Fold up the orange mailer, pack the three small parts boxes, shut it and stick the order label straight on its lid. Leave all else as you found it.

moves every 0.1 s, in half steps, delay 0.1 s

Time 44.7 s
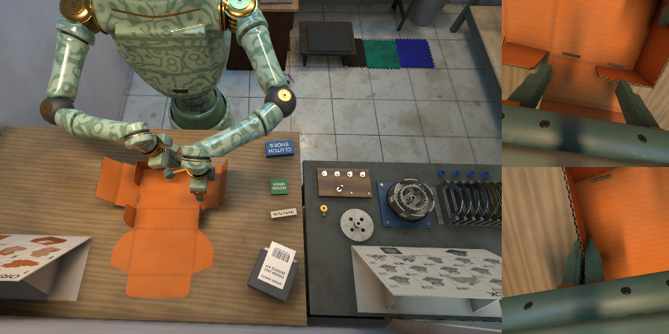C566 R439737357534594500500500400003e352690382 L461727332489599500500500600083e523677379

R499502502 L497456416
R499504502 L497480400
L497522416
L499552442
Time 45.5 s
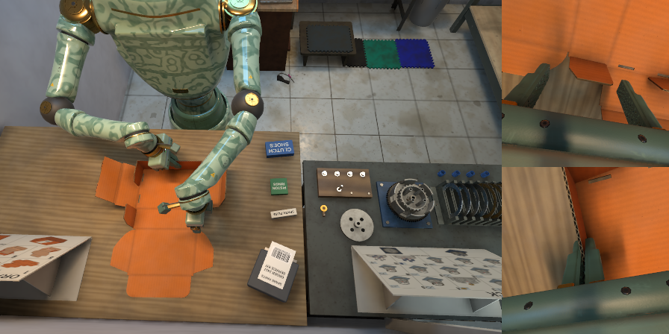C566 R439737357534594499500499400003e352690382 L461727308489599501500499600089e499673372

L498520503
L495538509
L497544510
L500538509
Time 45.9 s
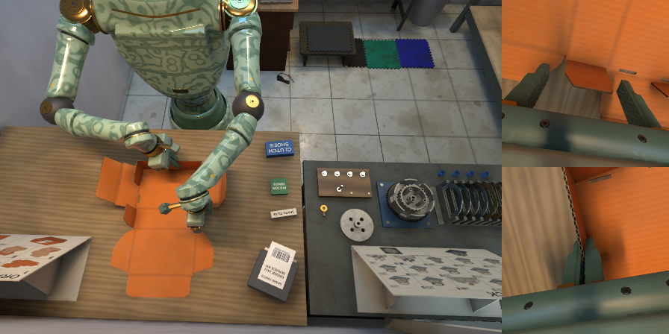C566 R439737357534594499500499400003e352690382 L460733309489599501500499600089e500675373

L500524509
L500510512
L499502513
L499498513500500500503
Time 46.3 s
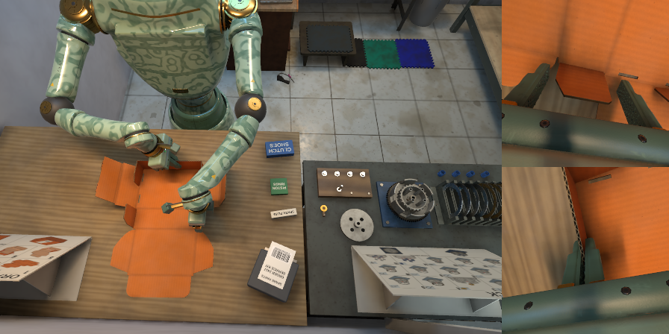C566 R439737357534594499500499400003e352690382 L460737311489599500500500600089e502679374

L501492514
L501486514
L500478516
R500502500 L501472519500500500506
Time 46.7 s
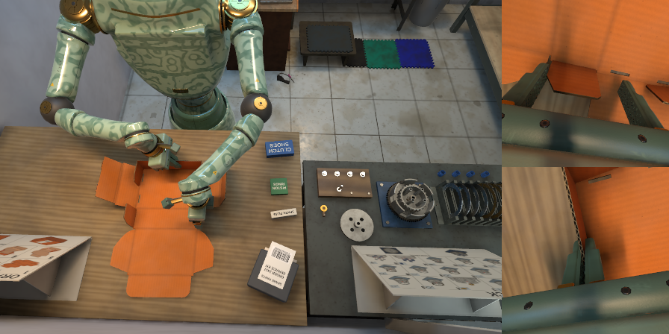C566 R439737357534594500500500400003e352690382 L460735314489599500500500600092e506679374

L500466528
L501464539502500501504
L502470549
L501482556503502499503
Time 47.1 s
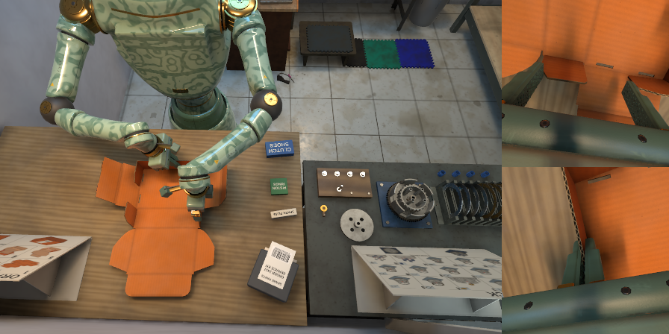C566 R439737357534594500501500400003e352690382 L460727320489599498500502600103e513676375

L499492562
L499500562
L500512557
L499520546
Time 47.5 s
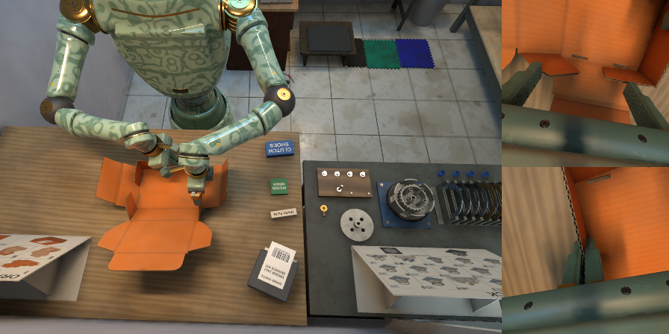C566 R439737357534594500501500400003e352690382 L461724332490599496500504600107e522675378

L499526527509500500500
L498528508509500500495
L499530502
R501502498502502501528 L499530502510500499489
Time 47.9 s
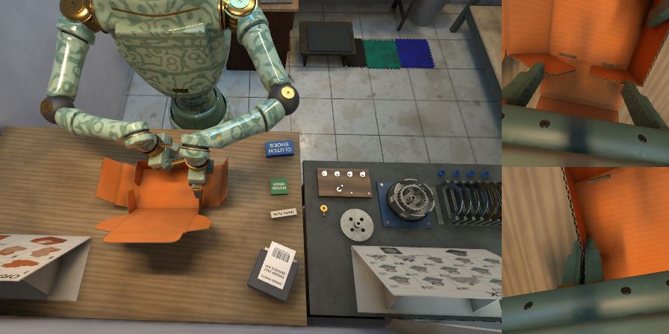C566 R439737357534594500500499400003e352690382 L460724336489599495500505600101e525676379

R498502499 L501532503
R497498501500500500535 L502530501512502500486
R499494497500500500500 L502530501
R500486496 L500528500510500499484
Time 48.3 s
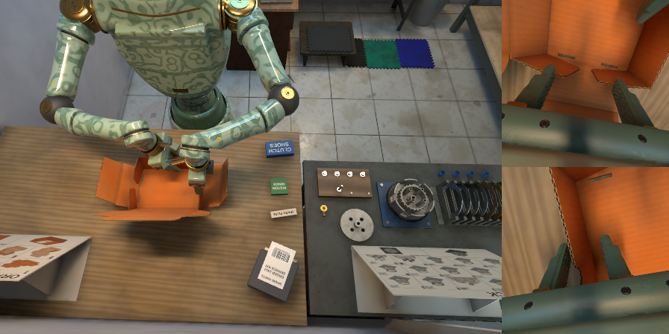C566 R438737358534594499500499400040e352690382 L460725337489599496500504600075e525677380

R500446496e500474488
R493406496503506499500 L501524498
R467404486510526503500
R435422472517548507500
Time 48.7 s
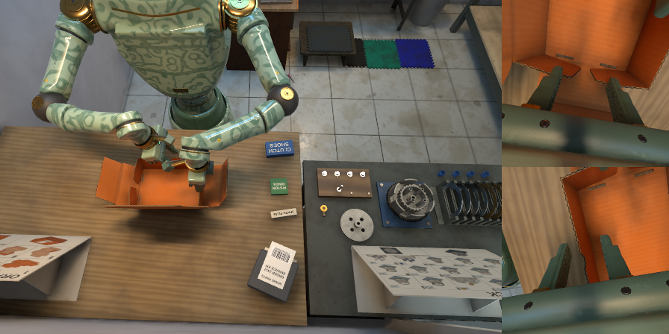C566 R437723357534594499495501400040e351684380 L460726337489599498500502600058e525677379

R411446463523566508500
R400466461525576509500
R405476460525582509500
R421484462523584508500
